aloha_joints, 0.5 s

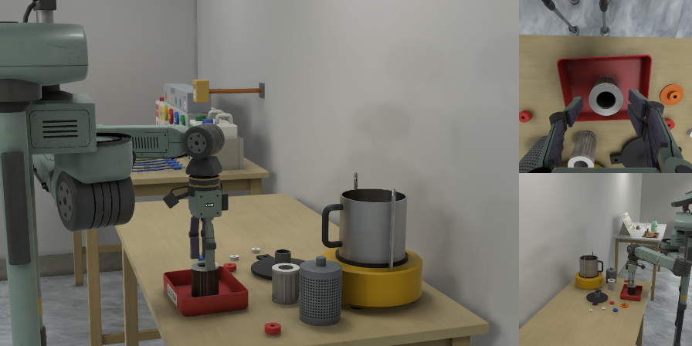R joints -109 95 78 143 77 93 143, 456 169 94, 0 0 -100, -3 100 0, 73. Torso joints 613. Base. Camera 153 -1314 557, 27 95 -19, 96 -27 0
[-1.897, 1.661, 1.354, 2.500, 1.341, 1.624, 2.492, 0.61, 0.613, 0.000, 0.000, 0.000]

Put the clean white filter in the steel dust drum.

[-1.626, 1.742, 1.327, 2.302, 1.277, 1.632, 2.405, 0.58, 0.613, 0.000, 0.000, 0.000]
